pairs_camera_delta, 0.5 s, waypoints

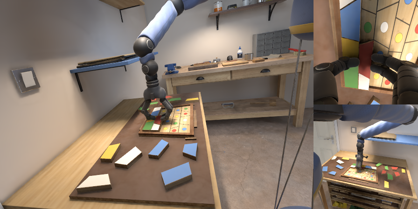R 11 76 847, 16 93 32, 97 -9 -23, 27, tips 0 -27 159, 15 23 160, -15 23 160. Base. Camera 388, -16 -93 -32

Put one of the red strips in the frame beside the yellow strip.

position x=+0 y=+0 z=+0 rotation rx=+0.0 ry=+0.0 rz=+0.0 grip=+7 thumb thumb_x=+0 thumb_y=-4 thumb_z=+0 index index_x=+0 index_y=+4 index_z=+0 middle middle_x=+0 middle_y=+4 middle_z=+0
